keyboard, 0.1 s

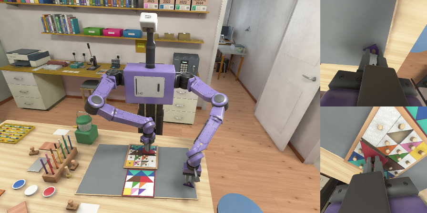R -50 845 856, 0 100 0, -69 0 -72, 10. L 205 859 624, 0 100 0, 99 0 -12, 23. Base. Camera 907, 2 51 86, 100 -4 0

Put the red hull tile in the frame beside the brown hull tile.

R> f4 x3 L> f3
